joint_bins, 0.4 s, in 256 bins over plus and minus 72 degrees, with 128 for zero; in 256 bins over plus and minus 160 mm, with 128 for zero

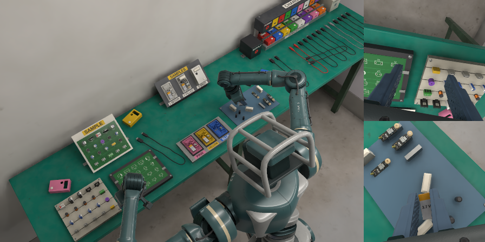R joints 111 42 -117 88 96 -107 -20, 463 -334 82, -25 -45 -86, -87 48 0, 17. L joints 125 90 -104 129 -91 101 -142, 344 392 133, 22 14 -97, -1 99 14, 60. Torso joints 263. Base. Camera -282 543 1474, 49 -33 -81, -60 -80 -3

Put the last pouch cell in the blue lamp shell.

132 126 130 156 113 139 101 31 128 128 128 128 128 128 128 140 128 128 128 128
